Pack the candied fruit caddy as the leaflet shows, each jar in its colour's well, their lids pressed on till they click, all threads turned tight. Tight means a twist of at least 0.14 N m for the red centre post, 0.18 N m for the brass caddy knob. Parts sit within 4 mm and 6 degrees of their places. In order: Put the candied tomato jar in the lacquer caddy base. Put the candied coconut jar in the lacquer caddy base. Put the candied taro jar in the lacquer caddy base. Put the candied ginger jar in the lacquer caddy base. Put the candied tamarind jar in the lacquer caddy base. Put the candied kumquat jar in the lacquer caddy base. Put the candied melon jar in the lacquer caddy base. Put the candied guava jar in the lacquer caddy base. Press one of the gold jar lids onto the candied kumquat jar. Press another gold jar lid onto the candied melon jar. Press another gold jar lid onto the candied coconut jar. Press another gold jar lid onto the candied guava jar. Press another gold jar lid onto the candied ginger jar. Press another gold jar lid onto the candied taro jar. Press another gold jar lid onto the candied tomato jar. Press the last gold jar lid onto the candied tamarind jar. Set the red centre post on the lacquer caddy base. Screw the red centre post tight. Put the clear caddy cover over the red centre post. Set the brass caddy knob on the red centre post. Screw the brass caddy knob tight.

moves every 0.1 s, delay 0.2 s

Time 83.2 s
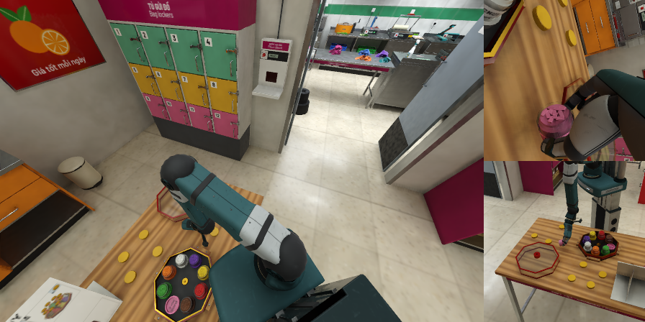C548 R435720331502592539400500506027t516517625i515573625m506545563e460582314 E475548

R500499503488515503500
R500499503489515503500
R500499502489515504500
R501499502490516505500
R501499502490516505500
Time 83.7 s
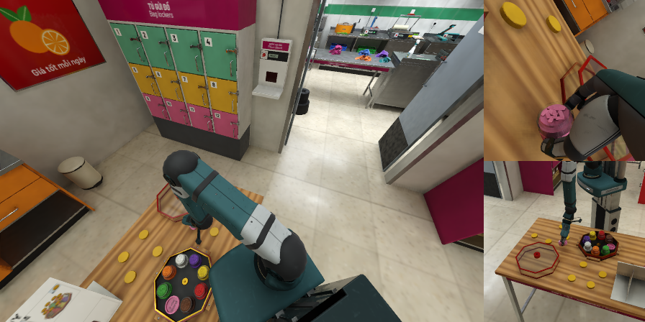C548 R435720331506598518405500532027t516517625i515573625m506545563e462579315 E475548

R502499502491515505500
R502500502491515506500
R502500502492515506500
R502500502492515507500
R502500501492515507500
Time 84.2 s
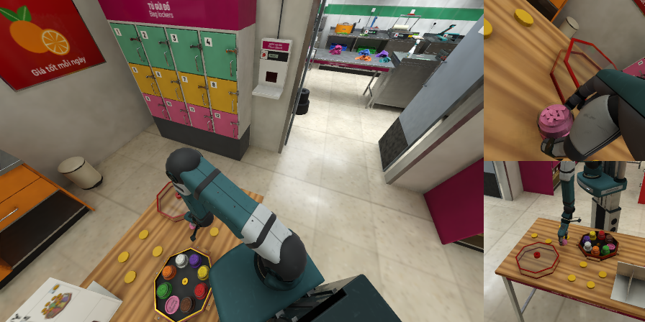C548 R435720331499600499419500558027t516517625i515573625m506545563e463579317 E475548

R502500501492515508500
R502500502493515509500
R503501502493515509500
R503501501493515510500
R503500500494515511500
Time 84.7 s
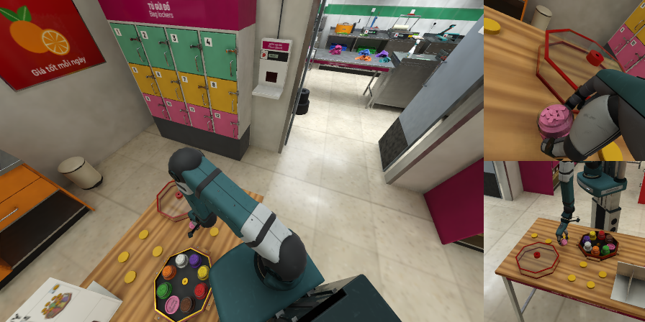C548 R435720331483598487438500578027t516517625i515573625m506545563e464581319 E475548

R503501500494514512500
R503501500495513512500
R502501500496510510500
R502500500497508508500
R502501500497507507500
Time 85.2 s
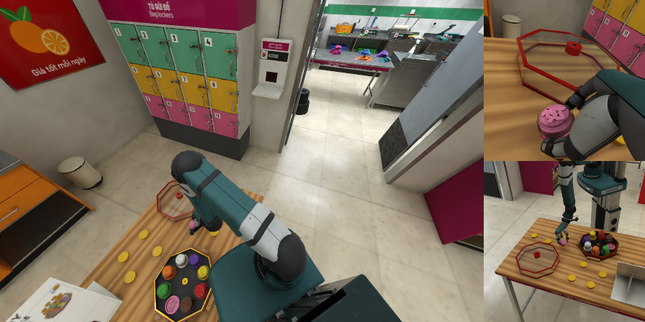C548 R435720331460590483461500592027t516517625i515573625m506545563e463587321 E475548

R502501500498506508500
R501501500498506508500
R502501500498506508500
R502501500498506508500
R502501500498506509500t501525494i503476493
